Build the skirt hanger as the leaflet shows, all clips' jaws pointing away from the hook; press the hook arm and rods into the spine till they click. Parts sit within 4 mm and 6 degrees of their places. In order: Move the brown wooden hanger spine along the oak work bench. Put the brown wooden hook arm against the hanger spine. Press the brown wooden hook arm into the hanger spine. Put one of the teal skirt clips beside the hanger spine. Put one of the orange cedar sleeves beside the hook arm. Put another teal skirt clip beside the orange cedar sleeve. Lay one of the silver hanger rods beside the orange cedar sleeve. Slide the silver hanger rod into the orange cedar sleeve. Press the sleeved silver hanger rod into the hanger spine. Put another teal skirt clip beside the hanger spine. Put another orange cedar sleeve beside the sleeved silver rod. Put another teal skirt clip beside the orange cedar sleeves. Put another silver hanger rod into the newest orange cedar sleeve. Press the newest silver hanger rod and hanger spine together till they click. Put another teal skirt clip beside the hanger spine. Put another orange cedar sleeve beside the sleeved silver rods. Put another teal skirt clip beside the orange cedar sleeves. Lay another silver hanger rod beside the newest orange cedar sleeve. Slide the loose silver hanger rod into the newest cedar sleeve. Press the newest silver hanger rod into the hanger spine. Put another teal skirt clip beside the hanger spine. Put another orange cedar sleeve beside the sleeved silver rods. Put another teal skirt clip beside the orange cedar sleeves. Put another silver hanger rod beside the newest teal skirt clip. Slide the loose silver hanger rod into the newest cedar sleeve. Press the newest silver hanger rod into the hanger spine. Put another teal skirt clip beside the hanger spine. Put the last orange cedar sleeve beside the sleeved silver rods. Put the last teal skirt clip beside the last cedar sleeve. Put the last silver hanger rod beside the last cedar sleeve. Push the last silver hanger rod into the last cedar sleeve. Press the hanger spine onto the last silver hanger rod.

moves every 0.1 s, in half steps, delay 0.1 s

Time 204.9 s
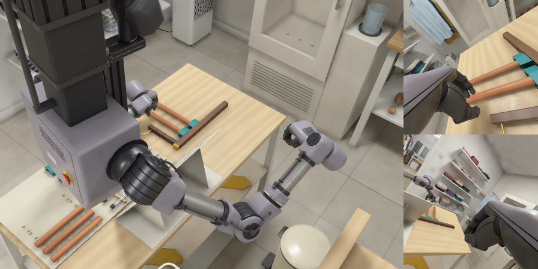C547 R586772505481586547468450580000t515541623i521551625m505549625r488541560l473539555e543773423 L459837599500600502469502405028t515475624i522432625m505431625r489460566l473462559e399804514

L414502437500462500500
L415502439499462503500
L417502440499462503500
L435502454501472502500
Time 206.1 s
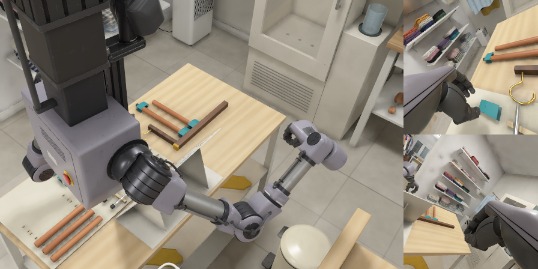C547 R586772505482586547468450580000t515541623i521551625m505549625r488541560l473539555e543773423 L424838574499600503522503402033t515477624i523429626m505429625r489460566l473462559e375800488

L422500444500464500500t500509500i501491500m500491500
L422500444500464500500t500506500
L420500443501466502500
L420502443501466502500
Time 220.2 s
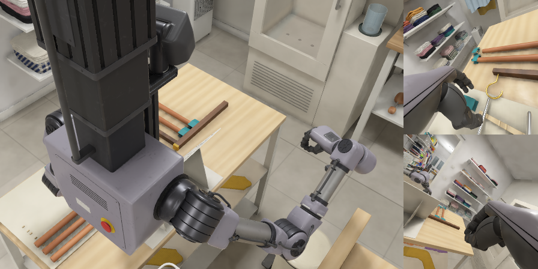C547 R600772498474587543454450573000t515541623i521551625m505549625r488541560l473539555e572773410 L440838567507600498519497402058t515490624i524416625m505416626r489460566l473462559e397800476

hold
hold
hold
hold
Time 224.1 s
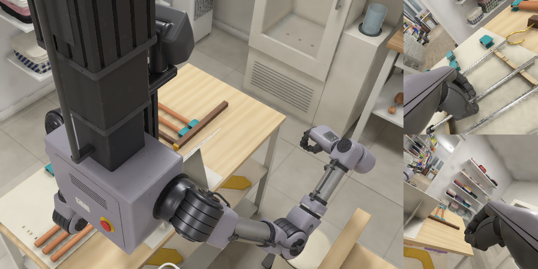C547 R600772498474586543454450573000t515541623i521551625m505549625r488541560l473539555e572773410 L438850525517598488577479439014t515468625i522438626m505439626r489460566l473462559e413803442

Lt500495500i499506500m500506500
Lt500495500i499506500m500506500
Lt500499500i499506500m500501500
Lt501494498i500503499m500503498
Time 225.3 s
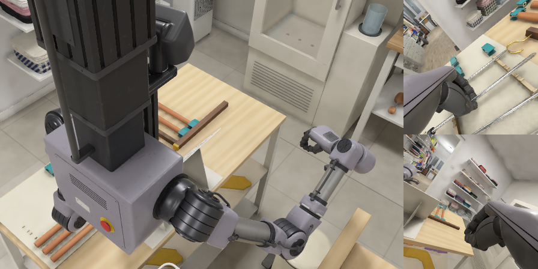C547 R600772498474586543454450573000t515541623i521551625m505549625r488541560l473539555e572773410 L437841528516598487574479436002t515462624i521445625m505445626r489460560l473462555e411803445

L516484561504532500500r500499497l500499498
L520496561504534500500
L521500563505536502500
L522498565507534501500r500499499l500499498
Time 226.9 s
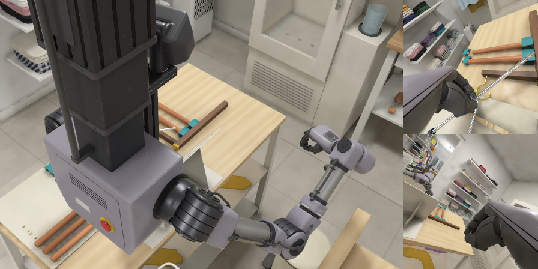C547 R600772498474586543454450573000t515541623i521551625m505549625r488541560l473539555e572773410 L448838567506599490512489401002t515462624i521445625m505445626r488457556l472460550e407802478

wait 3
B501503500
B503510500
B505521500
L497498503 B508532499
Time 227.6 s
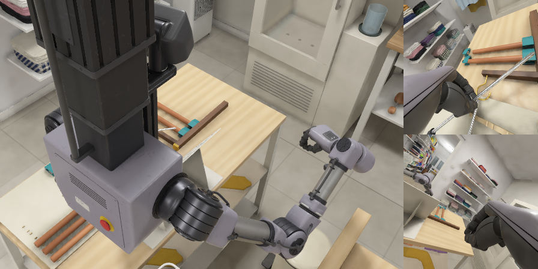C547 R599772499474587543454450574000t515541623i521551625m505549625r488541560l473539555e571773412 L448838568506599490512489401002t515462624i521445625m505445626r488457556l472460550e406802480

B510541499
B512549499
B514556499
B515561499
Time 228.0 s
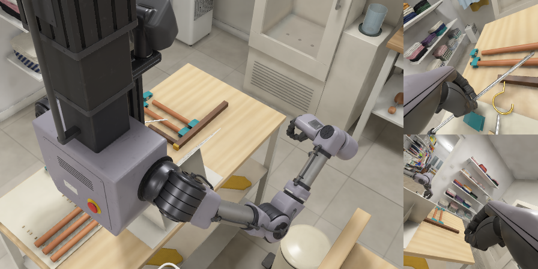C547 R588772513474586543455450574000t515541623i521551625m505549625r488541560l473539555e560773425 L437838582506599490512489401002t515462624i521445625m505445626r488457556l472460550e395802494

B516563500
B516562500
B516562499
B514558499
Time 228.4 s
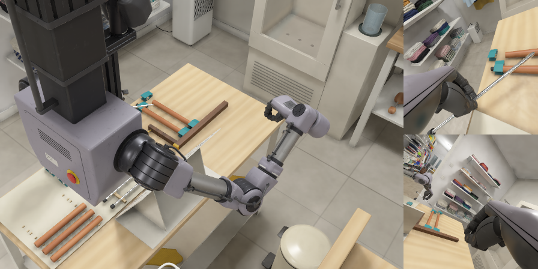C547 R571772535474586543455450574000t515541623i521551625m505549625r488541560l473539555e543773448 L420838605506599490512489401002t515462624i521445625m505445626r488457556l472460550e378802516

B513553499
B512546499
B510538499
B507528500
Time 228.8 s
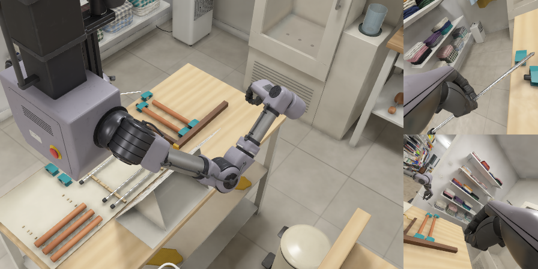C547 R554772557474586543455450574000t515541623i521551625m505549625r488541560l473539555e525773470 L404838627506599490511489401002t515462624i521445625m505445626r488457556l472460550e360802539

B504518500
B502507500
hold
hold
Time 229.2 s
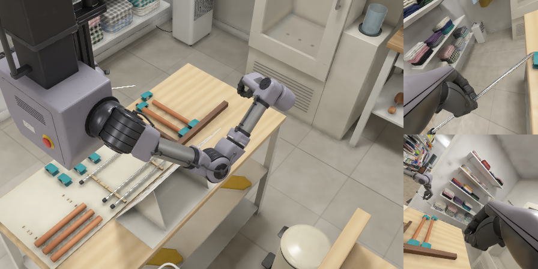C547 R550772562474586543455450574000t515541623i521551625m505549625r488541560l473539555e522773474 L399838632506599490511489401002t515462624i521445625m505445626r488457556l472460550e357802543

hold
hold
hold
hold
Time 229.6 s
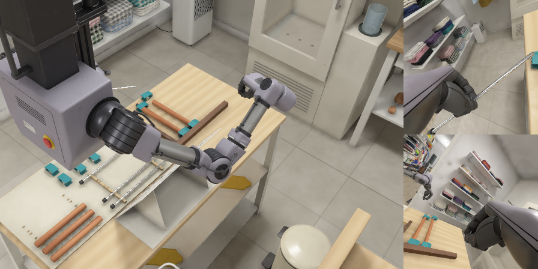C547 R551772562474586543455450574000t515541623i521551625m505549625r488541560l473539555e523773474 L400838631506599490511489401002t515462624i521445625m505445626r488457556l472460550e358802543

L507500525503516501500
L515500553505530502500
L518498564505534502500
L519498562504534500500
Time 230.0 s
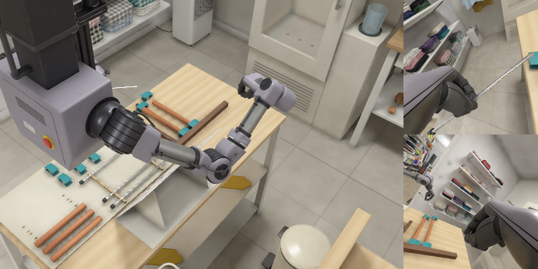C547 R551772562474586543455450574000t515541623i521551625m505549625r488541560l473539555e523773474 L401838637504600491500491400002t515462624i521445625m505445626r488457556l472460550e358801548

L519498562506536499500
L516498561507536501500
L516498561507536501500
L518498560507534501500
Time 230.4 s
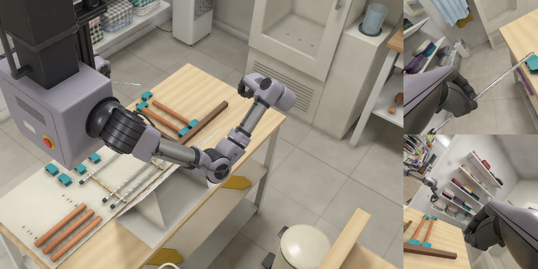C547 R551772562474586543455450574000t515541623i521551625m505549625r488541560l473539555e522773474 L405838651501600494473495404002t515462624i521445625m505445626r488457556l472460550e359798559

L516498561507534501500
L518502560505536502500
L518510560505536502500
L518522555506532499500
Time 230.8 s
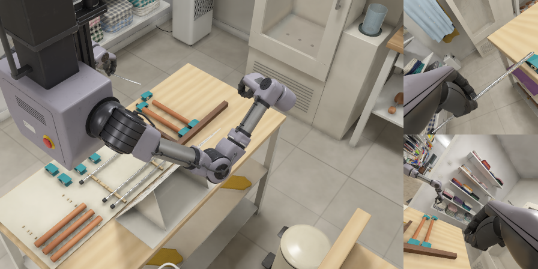C547 R551772562474586543455450574000t515541623i521551625m505549625r488541560l473539555e522774474 L409838664498600498448498415002t515462624i521445625m505445626r488457556l472460550e364792571

L513548534504520500500
L509568509503508501500
L508562494
L507542492
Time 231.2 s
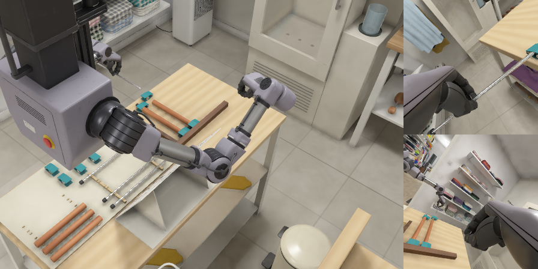C547 R551772562474586543455450574000t515541623i521551625m505549625r488541560l473539555e522774474 L412847673498600501435500424002t515462624i521445625m505445626r488457556l472460550e372787578

L505518498500500500500
L502506499
hold
hold
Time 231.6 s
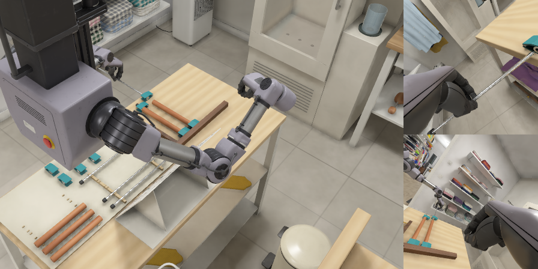C547 R551772562474586543455450574000t515541623i521551625m505549625r488541560l473539555e522773474 L413853672498600501435500424002t515462624i521445625m505445626r488457556l472460550e375787578

hold
hold
L503500497
L506500495
L507500492
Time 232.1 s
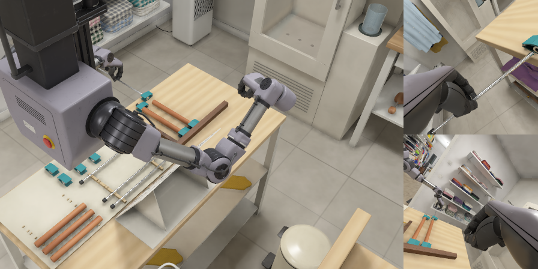C547 R551772562474586543455450574000t515541623i521551625m505549625r488541560l473539555e523773474 L413853671498600501435500424002t515462624i521445625m505445626r488457556l472460550e375788578

L507500492
L509502491
L513500490
L517500488
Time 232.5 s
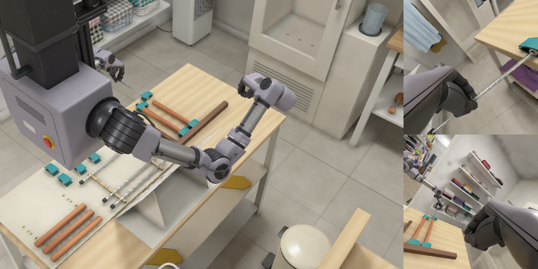C547 R551772562474586543455450574000t515541623i521551625m505549625r488541560l473539555e523773474 L415853670498600501435500424002t515462624i521445625m505445626r488457556l472460550e375789576

L518500486
L511500491
hold
hold
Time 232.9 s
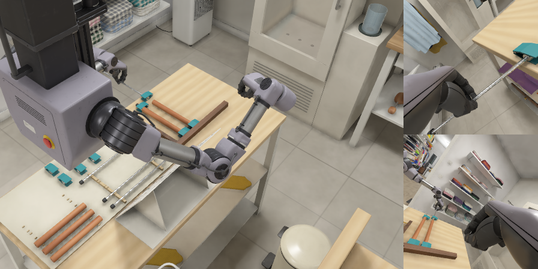C547 R551772562474586543455450574000t515541623i521551625m505549625r488541560l473539555e523773474 L418853667498600501435500424002t515462624i521445625m505445626r488457556l472460550e376790574

hold
hold
L516500486
L530500473
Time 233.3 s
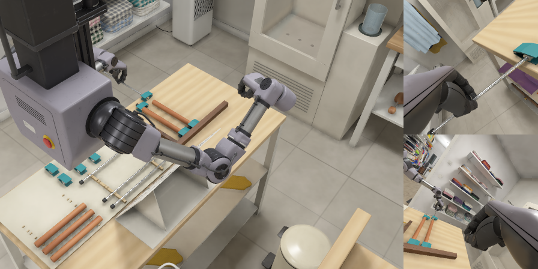C547 R551772562474586543455450574000t515541623i521551625m505549625r488541560l473539555e523773474 L419853666498600501435500424002t515462624i521445625m505445626r488457556l472460550e377791573

L536502468
L535500471
L525500478
L519500485
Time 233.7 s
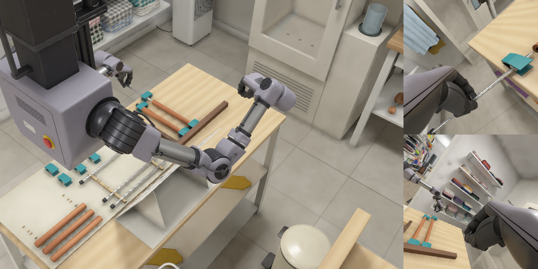C547 R551772562474586543455450574000t515541623i521551625m505549625r488541560l473539555e523773474 L427853660498600501435500424002t515462624i521445625m505445626r488457556l472460550e380793568

L514500487
L513500490
L508500494
hold
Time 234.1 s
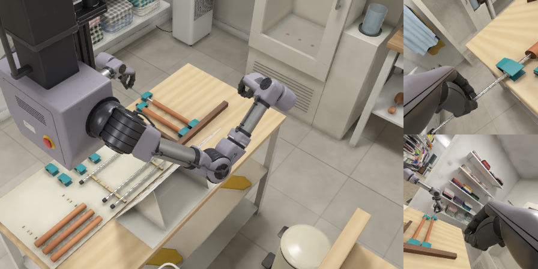C547 R551772562474586543455450574000t515541623i521551625m505549625r488541560l473539555e523773474 L429853658498600501435500424002t515462624i521445625m505445626r488457556l472460550e381794567

hold
hold
hold
L521500484
L542500466
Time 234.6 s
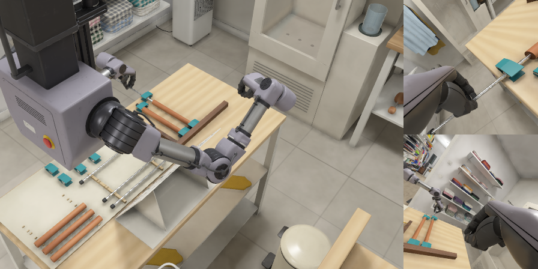C547 R551772562474586543455450574000t515541623i521551625m505549625r488541560l473539555e523773474 L430853658498600501435500424002t515462624i521445625m505445626r488457556l472460550e382794567

L551502457
L549500463
L548500465500502500500
L547500463
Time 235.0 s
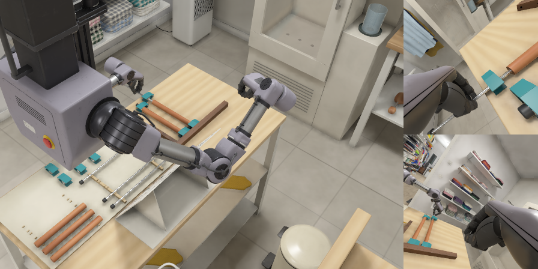C547 R551772562474586543455450574000t515541623i521551625m505549625r488541560l473539555e523773474 L441853649498600501435500424002t515462624i521445625m505445626r488457556l472460550e388796560

L548500461
L547500463499500498500
L528500479
hold
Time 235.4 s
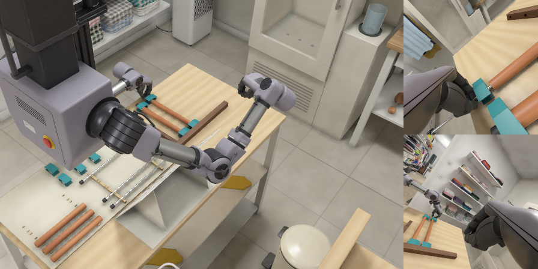C547 R551772562474586543455450574000t515541623i521551625m505549625r488541560l473539555e523773474 L451853641499600501434500425002t515462624i521445625m505445626r488457556l472460550e395797554

L498500501
hold
hold
hold
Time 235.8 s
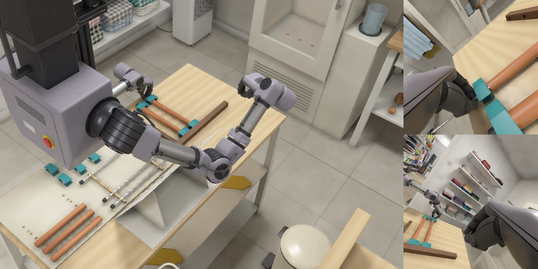C547 R551772562474586543455450574000t515541623i521551625m505549625r488541560l473539555e523773474 L451854641499600501434500425002t515462624i521445625m505445626r488457556l472460550e395797554

hold
Lt501490497i500506498m500506497
Lt500501500i500501500m500501500
Li500499500m500499500
hold
Lt500500499i500499500m500499500
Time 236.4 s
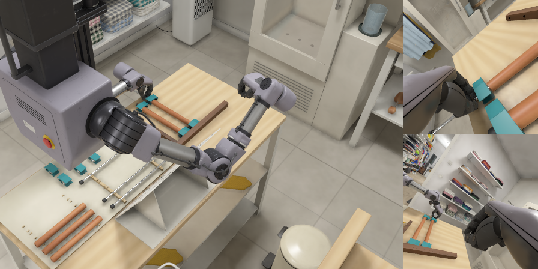C547 R551772562474586543455450574000t515541623i521551625m505549625r488541560l473539555e522773474 L451854641499600501434500425005t515465625i521444626m505445626r488457556l472460550e395797554

Li500499500m500499500
Lt500504500i501495500m500494500
Lt500507500i501494499m500492499r500502505l500501504
Lt500505500m500494499r500501505l501503505
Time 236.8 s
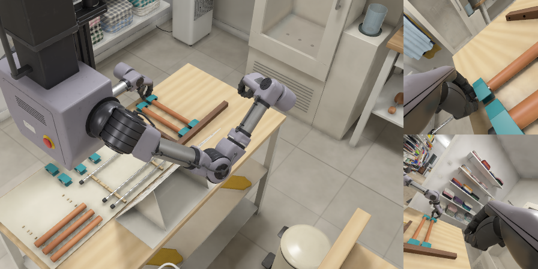C547 R551772562474586543455450574000t515541623i521551625m505549625r488541560l473539555e523773474 L451853641499600501434500425008t515465624i521442626m505442626r488457556l472460550e395797554

Lt500502500i500497500r500501505l501502506
Lr500501506l500501505
Ll500500504
R502502510495506502500 L500494500r500501504
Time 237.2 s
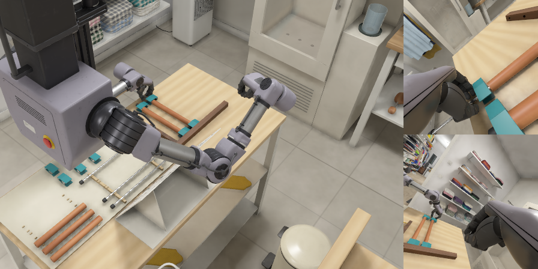C547 R551772562474586543455450574000t515541623i521551625m505549625r488541560l473539555e523773474 L451853641499600501434500425019t515470624i522436625m505436625r489459562l473462557e395797554

R504504529485516507500 L500486500
R504506544480524509500 L500480500r500500501
R506508548476526511500 L501476502
R507510545476526511500 L498478501
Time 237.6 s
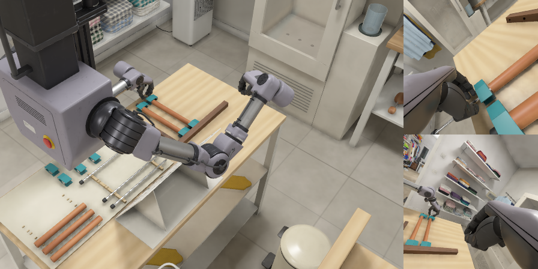C547 R551773568474590536468457584000t515541623i521551625m505549625r488541560l473539555e519773484 L451850641499600501434500425018t515470624i522436625m505436625r489460566l473462559e395797553

R507510545476526511500 L498478501
R505508546477526508500 L494480505
R508508547477526508500 L487482510
R508508547476526511500 L481486515
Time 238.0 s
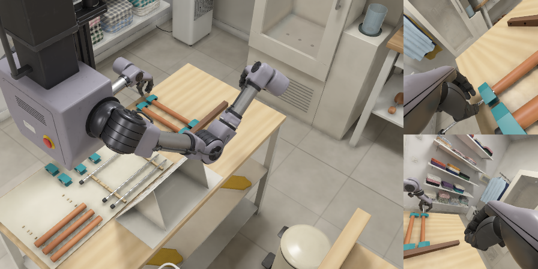C547 R553775576473593526485469594000t515541623i521551625m505549625r488541560l473539555e516771493 L450846641499600501434500425018t515470624i522436625m505436625r489460566l473462559e395797554

R507508545476526511500 L476494520
R507510545477526508500 L472500521500498500500
R505512546477526508500 L470502522
R504514542475526509500 L470502520
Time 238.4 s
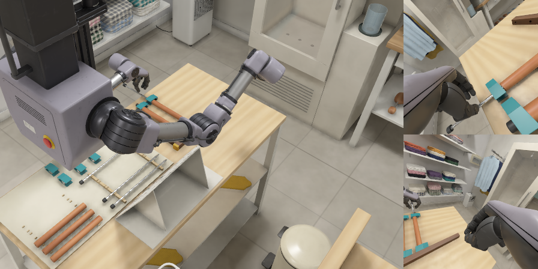C547 R554778587468594514509488599000t515541623i521551625m505549625r488541560l473539555e511762509 L445844646499600501435500424018t515470624i522436625m505436625r489460566l473462559e390797558

R501518541475526509500 L470500522499498498500
R495526537477526508500 L472500521
R485538531477526508500 L472502521
R474554520479524507500 L470502520500498500500
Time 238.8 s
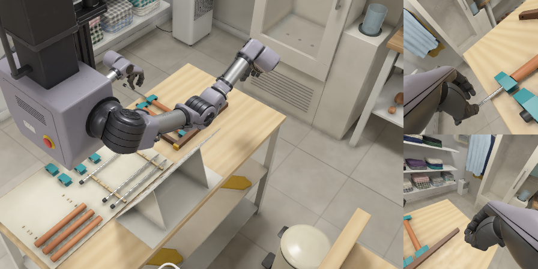C547 R554782595464593505526505597000t515541623i521551625m505549625r488541560l473539555e509755516 L439845650499600501435500424018t515470624i522436625m505436625r489460566l473462559e386796560

R460568503483518506500 L470500520
R449582488487514506500 L470502520
R443584480491510504500 L471502519500498500500
R444582477493508503500 L472500521
